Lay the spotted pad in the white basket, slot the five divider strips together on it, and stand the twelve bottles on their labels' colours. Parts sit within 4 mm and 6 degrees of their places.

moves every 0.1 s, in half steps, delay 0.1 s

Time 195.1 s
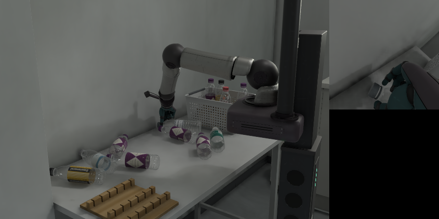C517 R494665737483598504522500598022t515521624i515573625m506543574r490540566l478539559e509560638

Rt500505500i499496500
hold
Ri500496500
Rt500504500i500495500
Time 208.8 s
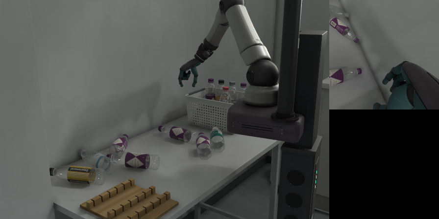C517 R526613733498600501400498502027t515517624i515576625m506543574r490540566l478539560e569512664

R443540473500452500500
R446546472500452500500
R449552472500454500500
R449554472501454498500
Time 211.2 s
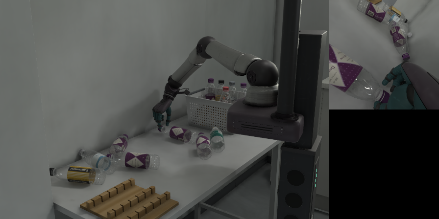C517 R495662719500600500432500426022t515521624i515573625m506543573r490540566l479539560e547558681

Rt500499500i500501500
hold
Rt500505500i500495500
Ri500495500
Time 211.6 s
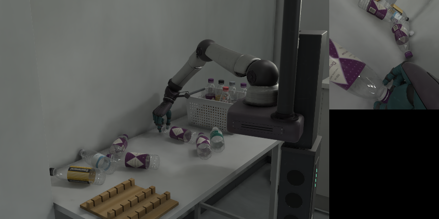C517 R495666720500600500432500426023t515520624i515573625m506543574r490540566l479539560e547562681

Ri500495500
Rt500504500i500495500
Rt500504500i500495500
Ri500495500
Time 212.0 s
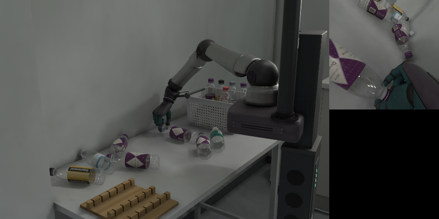C517 R495666720500600500432500426014t515526624i515567626m506543574r490540566l479539560e547562681

Rt500504500i500494500
Rt500502499i500497499
Rt500506499i501493498m500500498r500501498l500500498
Rt500508498i501492497m500500497r500500497l500500497
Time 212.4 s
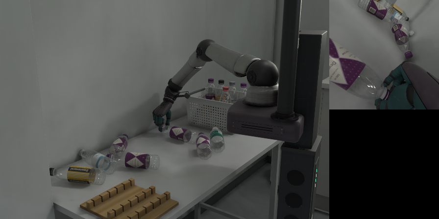C517 R495666719500600500432500426012t515527624i515564626m506543574r490540566l479539560e547562681

Rt500510498i501492498
Rt501510498i501492498m500500497r500500497l501500497
Rm500500497r500500497
Rm500500497l501501498
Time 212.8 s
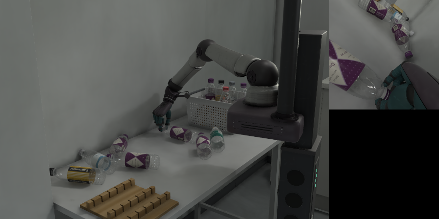C517 R495666720500600500432500426010t515528624i515563625m506543571r490540562l479539556e547562681

Rm500500497r500500497l500500498
hold
Rm500500497r500501497l500500498
R505484493t501506498i501494498m500500497
R512454486t501505499i501495499m500501498l500501499
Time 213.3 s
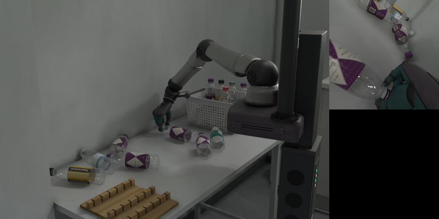C517 R495666719500600500432500426010t515528624i515564625m507544567r490540558l479540553e547562681

R522422479t501504499i501496499m500501500r499501501l500501500
R532398471t500504499m500500502l500501501e516390474
R541388463t500503499i500496499r500501502l500500502e521380466
R549388454i500497499m500499503r500500502l500500502e526378460
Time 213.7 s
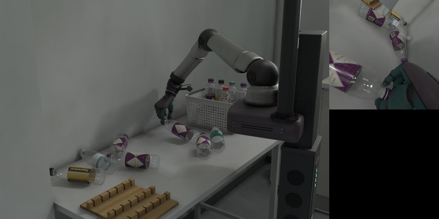C517 R499653716500600500432500426011t515528624i516564625m507544566r490541559l478541553e548550679

R554390447t500502500r500500503l501499502e534382455
R558394445i500498500m500500503l501499502e537388450
R554392447r500499502e538396446
R549388454m500500502l500500502e539404442
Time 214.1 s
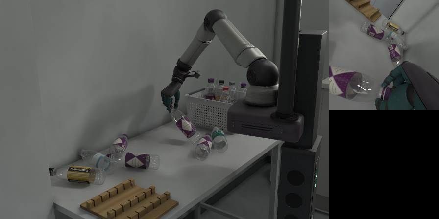C517 R507635708500600500432500426012t515527625i515564626m507543569r490541562l479540556e554530672

R542382461r500500501e538414439
R539378466m500500501r500500501e536420438
R533384470e532432440
R528396473m500500501r500500501
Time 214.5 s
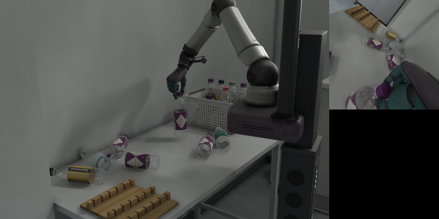C517 R514616702500600500432500426011t515528625i515564626m507543571r490541563l478540557e560514662

R522424479
R514456488
R506482495
hold
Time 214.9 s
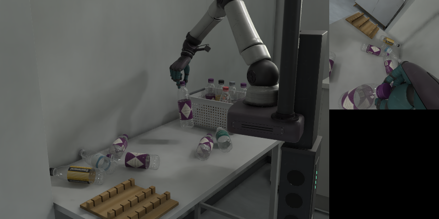C517 R518604699500600500432500426011t515528625i515564626m507543571r490541564l478540557e565506654

hold
R501498498
R504494501t500503499i500497499
R517474507500508500500t500504499i500496499m499501499r500500499
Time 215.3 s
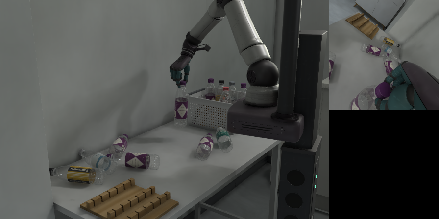C517 R518604699500600500432500426011t515528625i515564626m507543571r490541564l478540557e565506654

R530448516500518500500t500506499i501494499r500500498l500500499
R549418524502530501500m500500498l500500498
R561398531500536503500m500500498r500500498
R568388535499540502500
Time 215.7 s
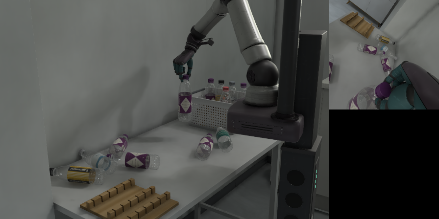C517 R523595702500600500425500434010t515528624i515564626m506544570r490541562l478540556e568503651

R568384538499540502500
R567384537500540500500
R571386538500540500500
R577394540500542500500
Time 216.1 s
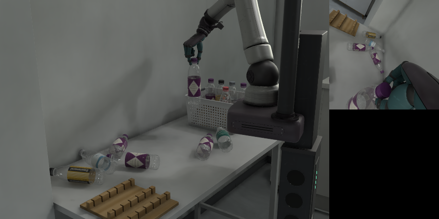C517 R534576708499600500412499453010t515528625i515564626m506544569r490541561l478540555e575497644

R585406545499544502500
R600430553499544502500
R610454560500544500500
R617478563500542500500
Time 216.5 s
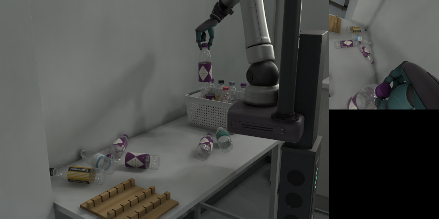C517 R548562716498600500403498476010t515528625i515564626m506544569r490541561l478540555e580495640

R619492567500542500500
R622500566500540500500
R621502568500540500500
R622502566500540500500e523522543
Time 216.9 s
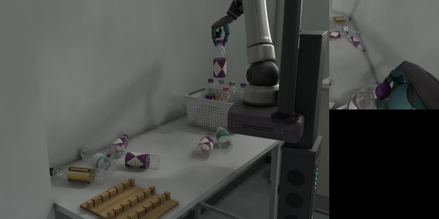C517 R568560727498600500400498500010t515528625i515564626m506544569r490541561l478540555e584496644

R619502564502540501500
R606502557502536501500
R585500545502528501500
R554500528500518500500
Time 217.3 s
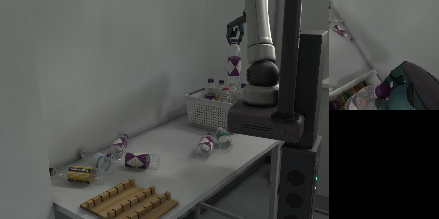C517 R587560738498600500402497522010t515528625i515563626m506544569r490541561l478540555e589500651

hold
hold
hold
hold
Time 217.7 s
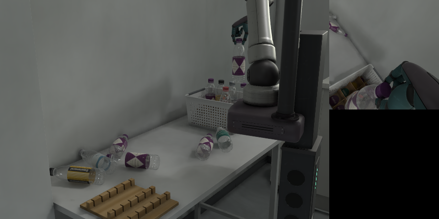C517 R592561741498600500404498528010t515528625i515563626m506544569r490541561l478540555e591502654

hold
R500524497499500502500
R498554499495500504500t501505499
R498590499
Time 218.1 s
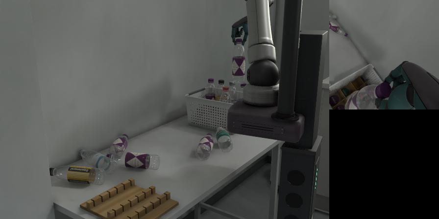C517 R591562741497600500404497528010t515528625i515563626m506544569r490541561l478540555e591502654

R498610499
R498624499499500502500
R498626496
R500620497e499528536
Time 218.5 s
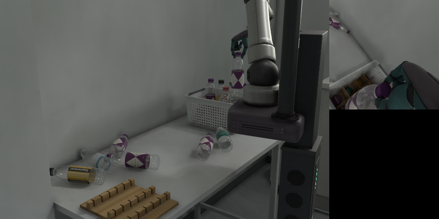C517 R591581741496600498404496528010t515528625i515563626m506544569r490541561l478540555e592505659

R501606496
R501592496
R500582497
R501582498
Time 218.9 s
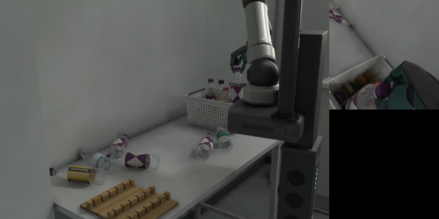C517 R591599741495600498404496528010t515528625i515563626m506544569r490541561l478540555e592509664

R501588498
R500588497
R500582497
R501566496
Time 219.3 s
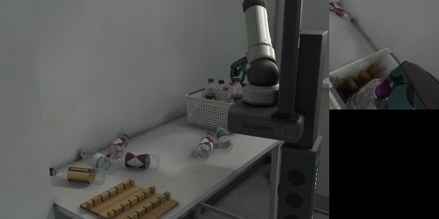C517 R591613741495600497404496528010t515528625i515563626m506544569r490541561l478540555e593514669

R500546497t500504499i500496499
R500526497t500501500i500499500
Rt500499500i500501500
Rt500497500i500503500
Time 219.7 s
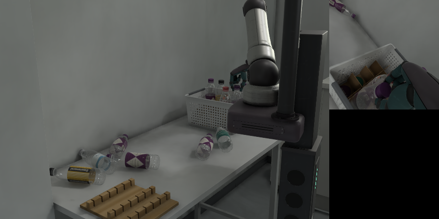C517 R591621741495600498404496528011t515528625i515564626m506544569r490541561l478540555e594518673

Rt500495500i500505500
Rt500488499i500512499m500500502r500500502l500500502
Rt500493500i500509500l501499502
Rm500500502l501499503
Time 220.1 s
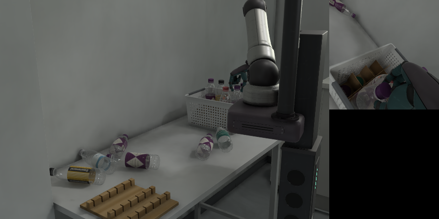C517 R591621741496600498404496528023t515520624i515572626m506544570r490541562l478540556e594518673

Ri500501500m500500504r500500502l500500502
Rt500501500r500500502l500500502
Rr500500502
Rr500500502
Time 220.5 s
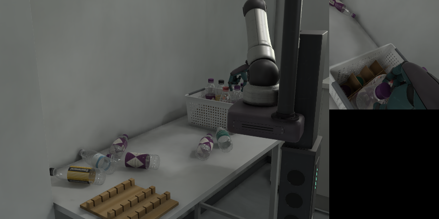C517 R591621741496600498404496528026t515519625i515575626m506544574r490541565l478539559e594518673

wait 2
R500466497t500499500i500501500e491488489
R493436493501498498500e482470473
R464422475503494492500
R428434452503486485500t500499500
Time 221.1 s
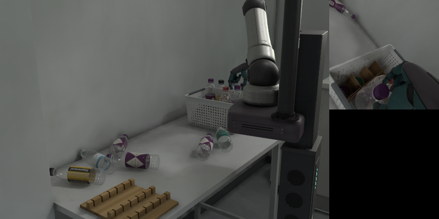C517 R591617741496600498404496528027t515518625i515576626m506544574r490540566l478539560e593517671

R396460432503482478500
R379480422504478473500
R374496419505476472500
R373502416507476473500
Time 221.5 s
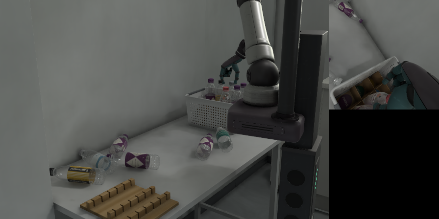C517 R577609732506600500402506519027t515517625i515576626m506544574r490540566l478539560e583506660

R374506414510476475500
R374510414512476479500
R374512414514474480500e448476434
R376516416514474483500e449482440
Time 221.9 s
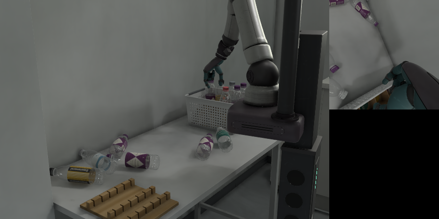C517 R556610719521598507402520506027t515517625i515576626m506544574r490540566l478539560e574500648

R378518417515474486500
R378522417515474489500
R380526416517474490500
R380528416517474493500
